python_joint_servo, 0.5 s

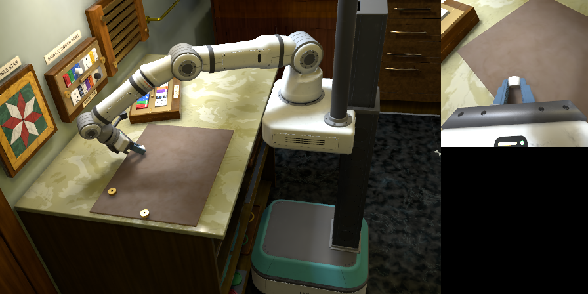R joints -31 77 43 -13 98 -18, 605 265 29, -41 -50 -76, -78 63 0, 24. Torso joints 579. Base. Camera -88 1347 940, 27 -75 -60, -96 -26 -9
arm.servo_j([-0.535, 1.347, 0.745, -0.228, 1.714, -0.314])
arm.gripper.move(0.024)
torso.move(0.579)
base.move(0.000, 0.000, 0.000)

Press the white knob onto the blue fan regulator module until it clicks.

arm.servo_j([-0.519, 1.004, 1.320, -0.205, 1.074, -0.528])
arm.gripper.move(0.000)
